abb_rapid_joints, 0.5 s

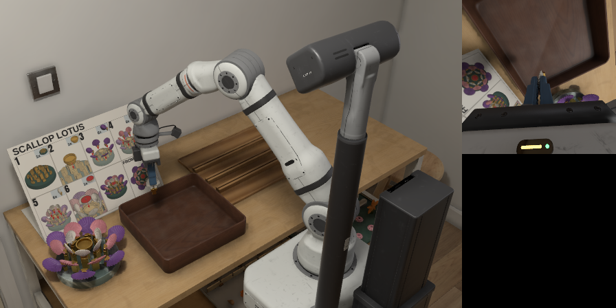R joints -18 36 93 7 58 127, 577 191 160, -14 6 -99, -91 38 16, 3. Torso joints 512. Base. Camera -575 844 1205, 62 -52 -59, -64 -77 0
MoveAbsJ [-18.0,36.0,92.8,6.6,58.3,126.5], vmax, fine, tool0;
g_MoveTo 3.3;
Set_torso [512.0];
Set_base [0.0,0.0,0.0];

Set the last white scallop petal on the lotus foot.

MoveAbsJ [-29.9,43.1,77.9,9.0,63.6,144.9], vmax, fine, tool0;
g_MoveTo 0.4;
Set_base [-0.2,0.0,0.0];
